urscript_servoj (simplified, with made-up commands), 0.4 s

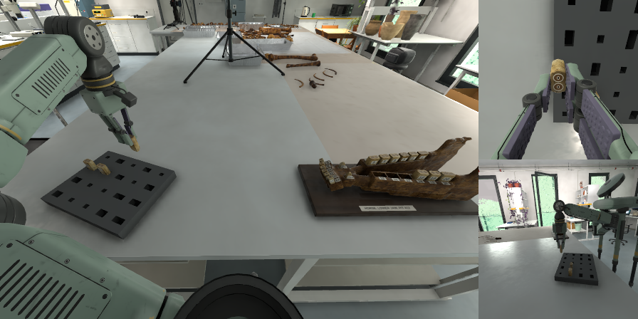R joints -78 111 76 77 73 107 106, 674 327 142, 1 1 -100, -94 34 0, 16. Torso joints 616. Base. Head -1 43. Camera 239 -1 450, 73 -1 -68, -1 -100 0
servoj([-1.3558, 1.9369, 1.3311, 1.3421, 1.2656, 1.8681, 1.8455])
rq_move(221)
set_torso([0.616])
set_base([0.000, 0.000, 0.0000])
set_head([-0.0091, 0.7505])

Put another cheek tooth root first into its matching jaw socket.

servoj([-1.3561, 1.9875, 1.2485, 1.5809, 1.1344, 1.8643, 1.5318])
rq_move(234)
